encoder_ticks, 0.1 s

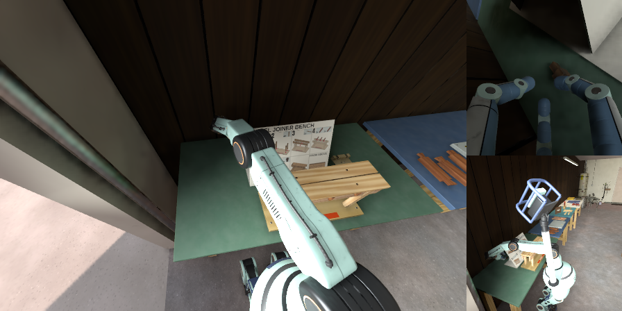R joints -14 69 45 -52 82 -55, 630 -31 48, -3 -79 -62, 2 62 -79, 30, tips 0 -23 147, 20 12 147, -20 11 147. Torso joints 267. Base. Head -10 52. Camera 47 197 709, 61 -11 -79, -17 -99 0
1890,2835,2563,1459,2981,1427,30,0,-23,147,20,12,147,-20,11,147,267,0,0,2048,1935,2639

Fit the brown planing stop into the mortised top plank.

1896,2819,2592,1483,2977,1450,30,0,-23,147,20,11,147,-20,11,147,267,0,0,2048,1935,2638
